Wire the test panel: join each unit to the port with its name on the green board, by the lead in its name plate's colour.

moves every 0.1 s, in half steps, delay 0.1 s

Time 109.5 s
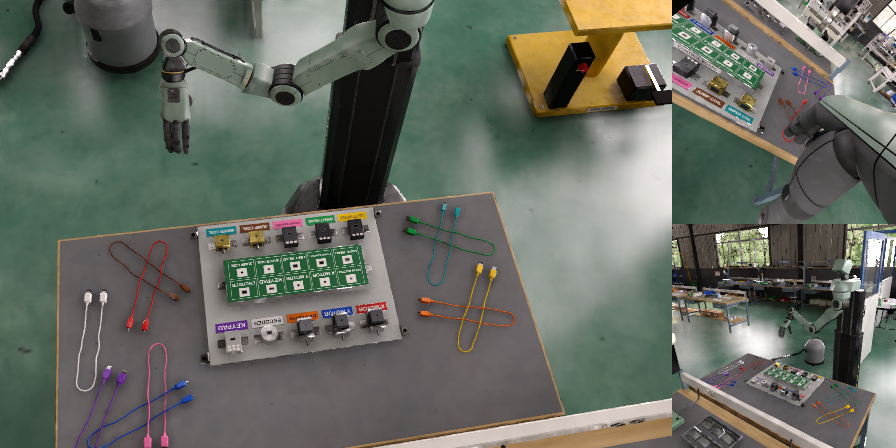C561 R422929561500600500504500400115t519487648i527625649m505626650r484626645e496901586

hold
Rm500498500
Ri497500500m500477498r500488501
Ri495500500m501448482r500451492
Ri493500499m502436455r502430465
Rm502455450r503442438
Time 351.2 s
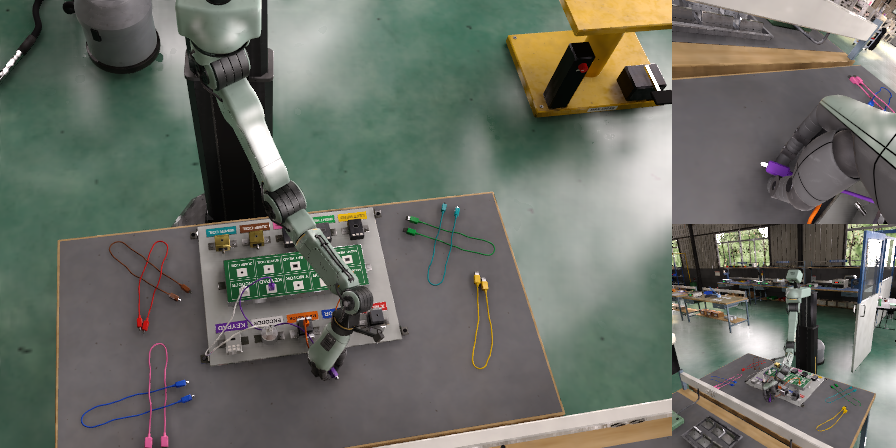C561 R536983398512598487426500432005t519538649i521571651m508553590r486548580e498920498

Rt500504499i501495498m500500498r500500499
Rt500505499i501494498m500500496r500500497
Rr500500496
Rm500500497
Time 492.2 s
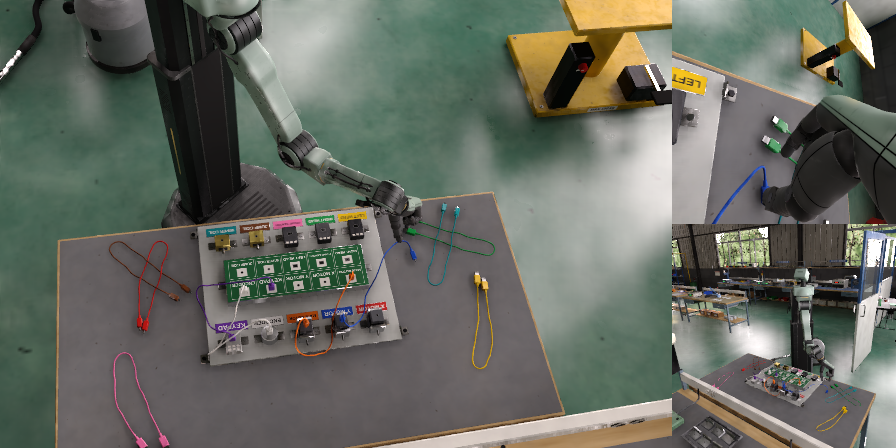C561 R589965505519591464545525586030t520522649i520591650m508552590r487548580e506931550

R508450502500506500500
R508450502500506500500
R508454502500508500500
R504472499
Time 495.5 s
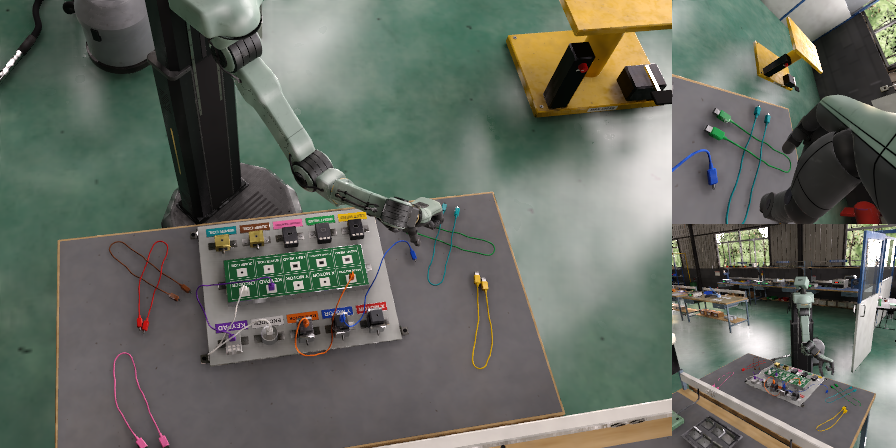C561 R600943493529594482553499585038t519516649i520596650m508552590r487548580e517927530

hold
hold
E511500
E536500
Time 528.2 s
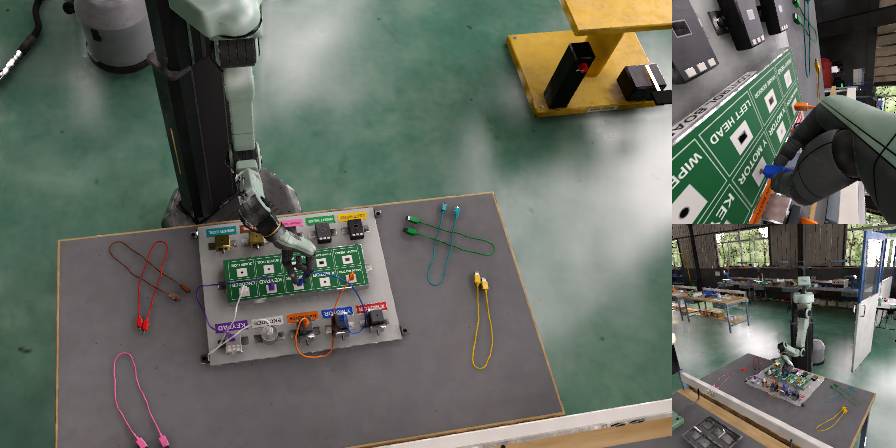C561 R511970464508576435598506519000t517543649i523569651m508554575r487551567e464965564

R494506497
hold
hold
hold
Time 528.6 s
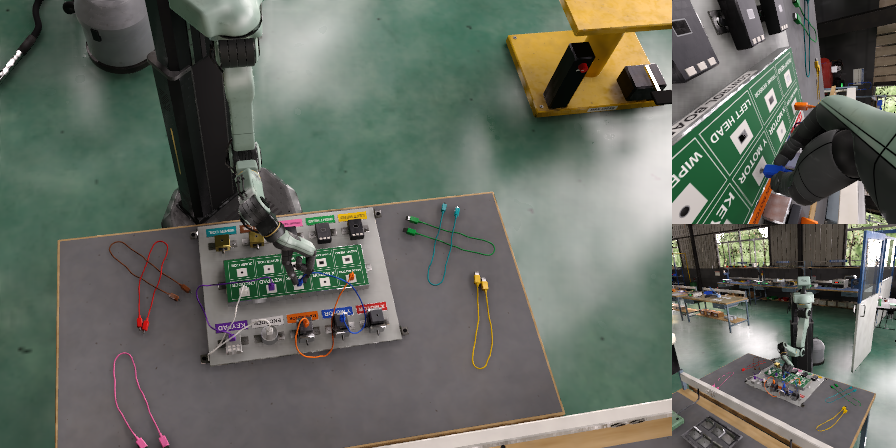C561 R511970464508576435598506519000t517543649i523569651m508554575r487551567e464965564

R494508497t505524491i503476490
R493510496t505525491
R494510494i499476490
R494510494i491479491
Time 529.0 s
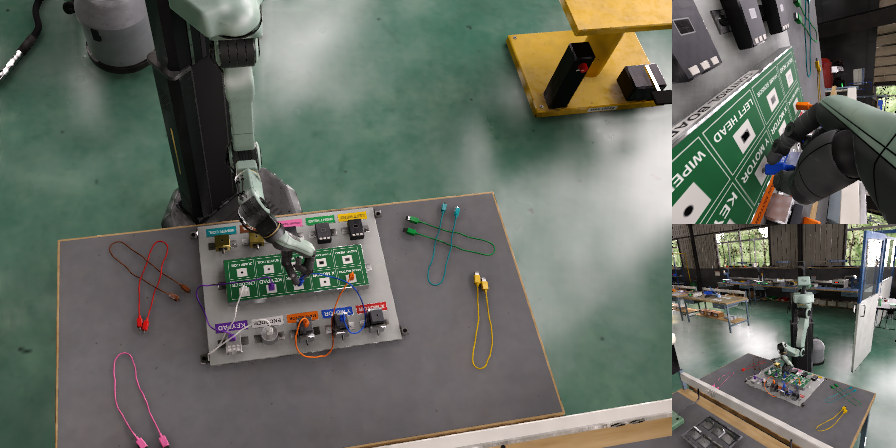C561 R511971463508576436598506519000t514547647i536566650m508554575r487551567e464965564

hold
hold
Ri502474489
hold
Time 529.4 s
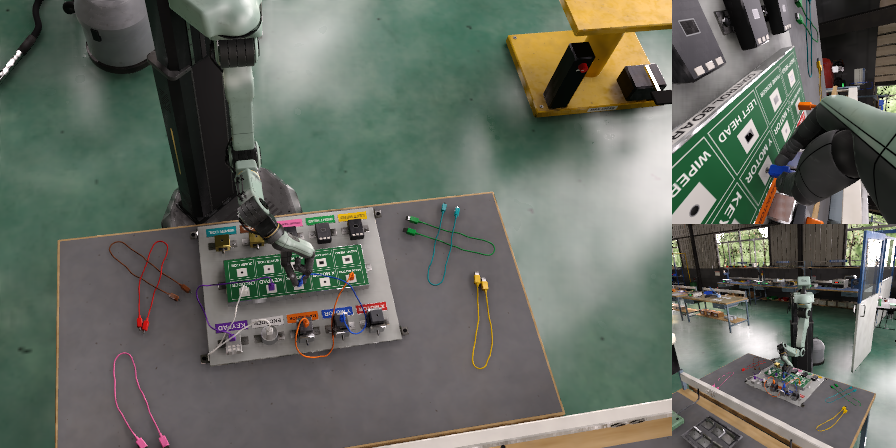C561 R511972464508576436598506519000t510545648i522570651m508554575r487551567e464965564

R497502494499502501500
Rt511523492i505475490m500500501
Rt510514496i503484494m500498503r500499504
R497504494t507500499i496497497m500498509r500499507
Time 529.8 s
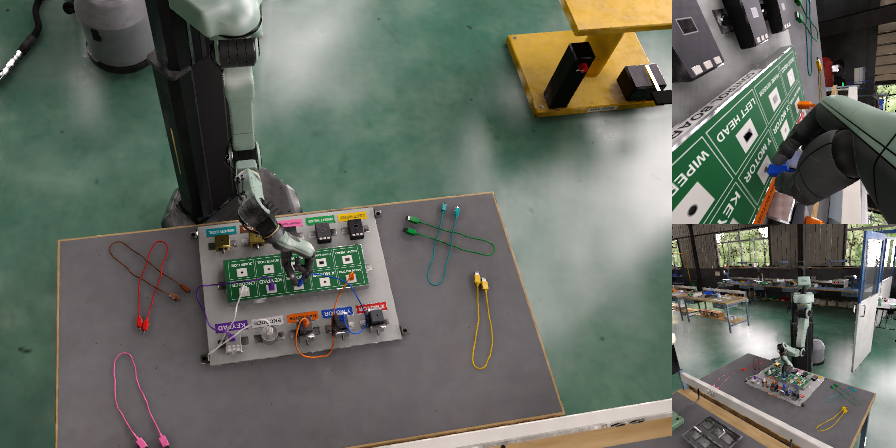C561 R511971463508576436598506519000t513546648i530569651m508554576r487551567e464965564

Rt506491501i491506499m500500508r500497511
Rt506492501i496506499m500500508r500498509
Rt504493501i498505500m500500503r500499506
Rt501497500m500500503r500500502
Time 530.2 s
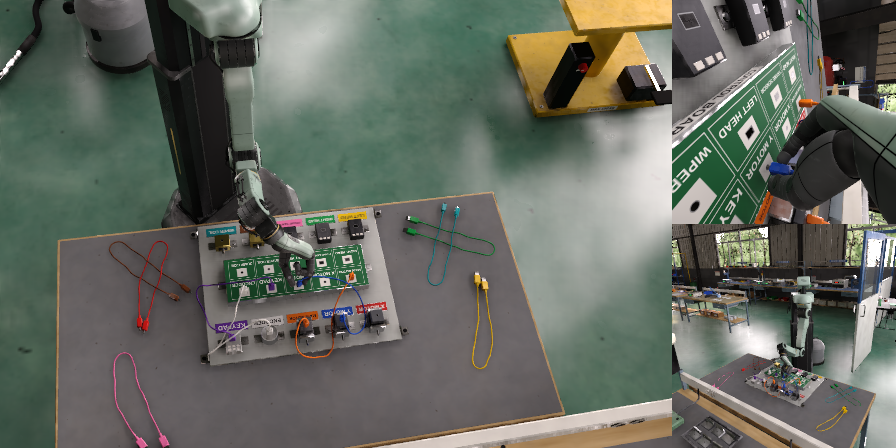C561 R510972463507576436598506518007t520538649i521575650m508552586r487548579e464965564

Rt499500500i499500500m500500503
R500496500500500497500i500499500
R500488500501500490500
R499480501501500484500
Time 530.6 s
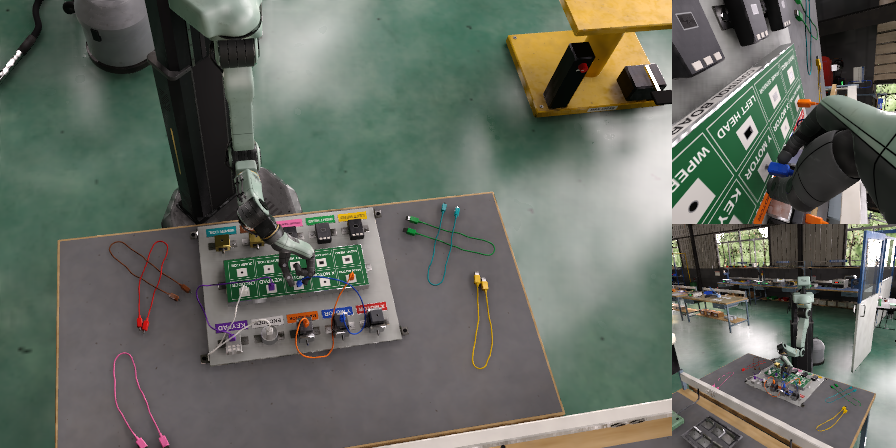C561 R510971463508576436598504518009t520536649i521576650m508552589r487548580e464965564

R499478501503500480500
R500480500501500482500
hold
R500498500500500497500
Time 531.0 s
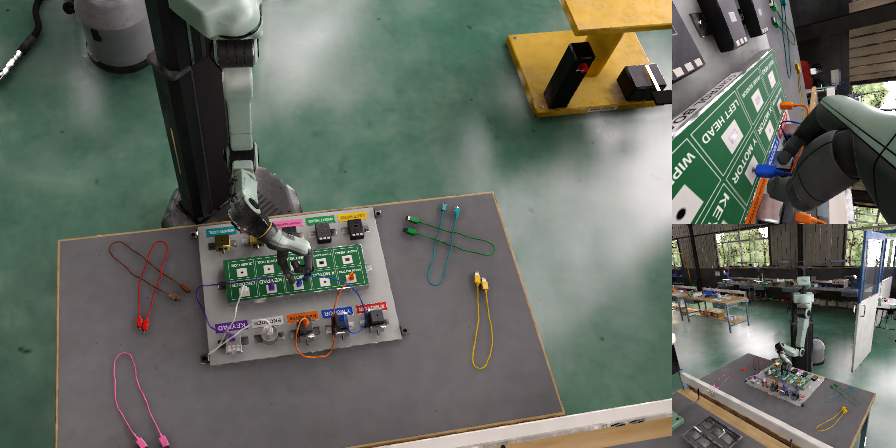C561 R511967463518575437598492518008t519536649i521576650m508552589r487548580e462965564

hold
R500500500
Rt500503500i500498500
R500500497t500505500i500496500
Rt500505500i501496500
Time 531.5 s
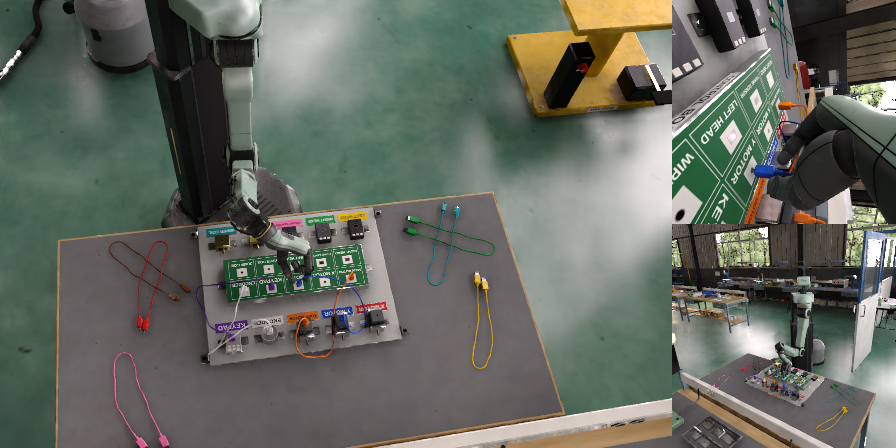C561 R511967463519575437598491518007t519537649i521575650m508552589r487548580e462965564

R499500499t500505500i501495500
Rt500505500i501496500
Rt500505500i500496500
Rt500505500i500495500
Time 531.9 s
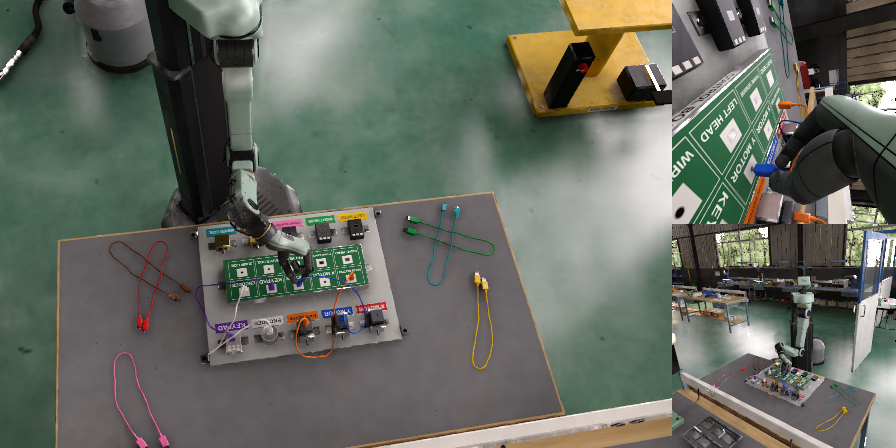C561 R510967462519575437598491518000t520544649i522569650m508552589r487548580e462965564

Rt500502499i500497499r500500499
Rt501506498i501494498m500500497r500500497
Rm500499496r500500496
Rt501507498i501494498r500500496
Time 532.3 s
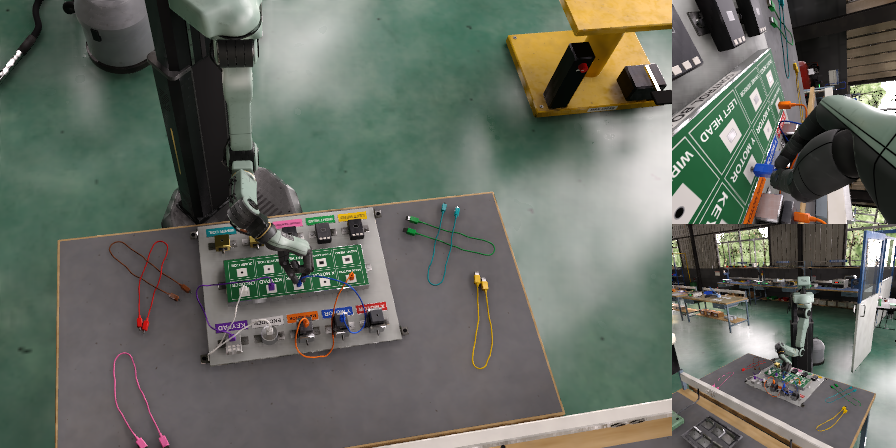C561 R510967462519575437598491518000t519546648i522567650m508552588r487548578e462965564

Rt501507498i501493498m500500496r500500496
R499504501t501508498i501492498
R499506501t501505498i501495498m500501498r500501498
R499508501i501494498r500501500
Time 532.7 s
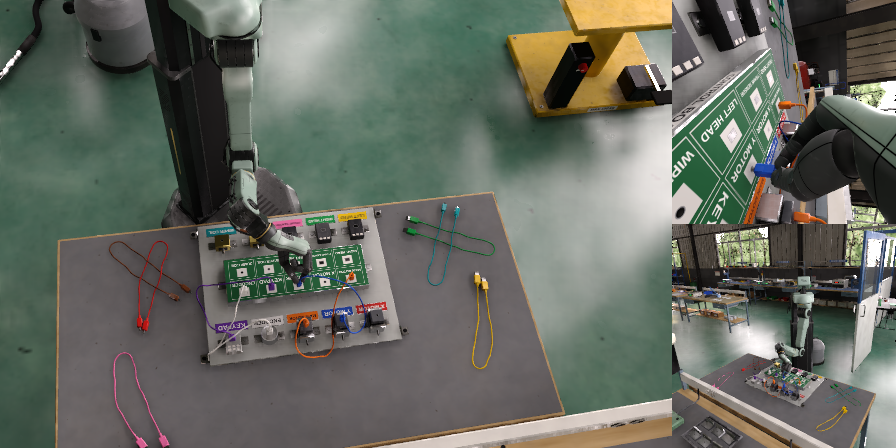C561 R510967463519575437598491518000t518548648i522567650m508552583r487548574e462965564

R497512500t502505498m500500501r500500501
R497514500t502505499r500500502
R497516500t502506499i501493498m500500502
R496520499t502507499i501492498
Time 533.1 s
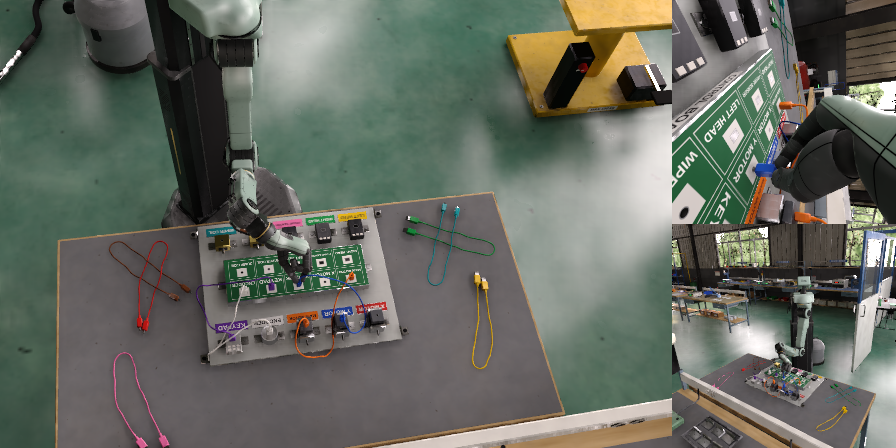C561 R510967463519575436598491518000t518548648i522567650m508552584r487549575e462965565

R496522499t503507498i502490497
R496524496t503508497i502489496
R497522494t503509497i502487496m500500499
Rt503510497
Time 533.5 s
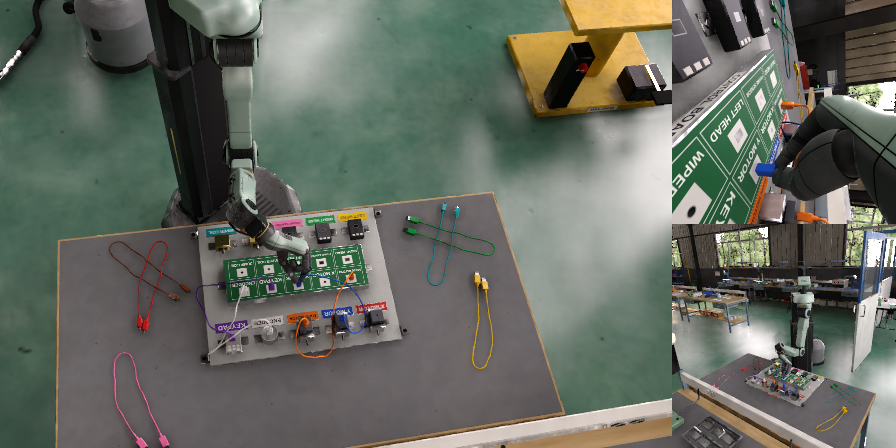C561 R510968463519574436598490518000t518549648i522568650m508552585r487549575e462965566

Rt503511496i503486495
Rt503512496i503485495r500500499
Rt503513495i503484494
Rt503514495i503483494m500500499
R499524493
R499526493t502509497i502487496
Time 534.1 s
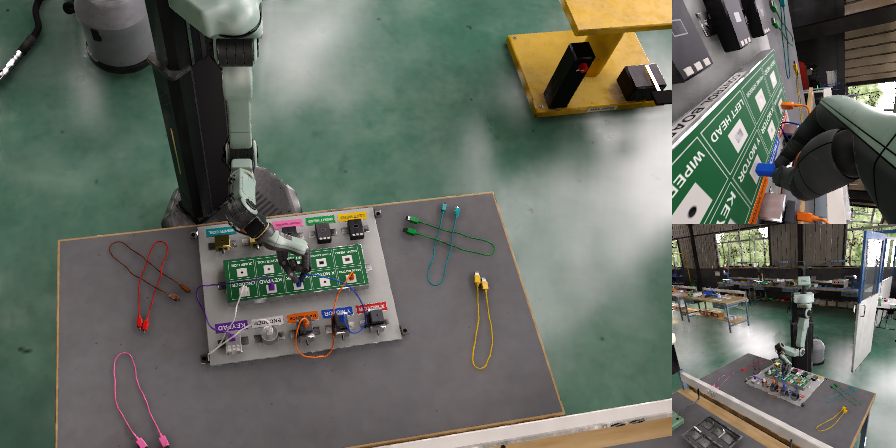C561 R510968463520574436598490518000t518550647i522568650m508552584r487549574e462965566

Rt502505499i501491498
R497528492t502503499i501492498m500500501r500500501
hold
R497528492t503506499i502490497m500500502
Rt503507498i502489496
hold
R497524492i502488496
